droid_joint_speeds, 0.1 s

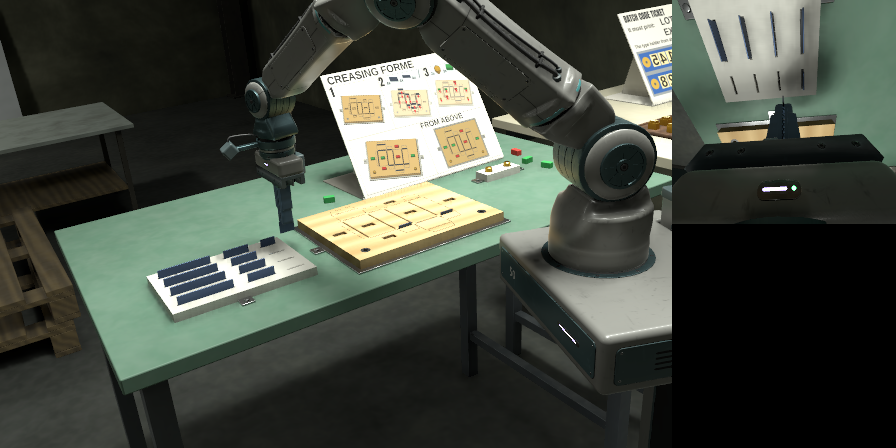R joints 2 41 -41 96 32 55 -76, 524 -276 78, 1 0 -100, 35 -94 0, 1. Torso joints 519. Base. Camera 554 857 517, -10 -92 -38, -98 15 -10

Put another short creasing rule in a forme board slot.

[0.25, -0.25, -0.04, 0.33, -0.12, -0.12, -0.35, 1.00, 0.000, 0.000, 0.000, 0.00]
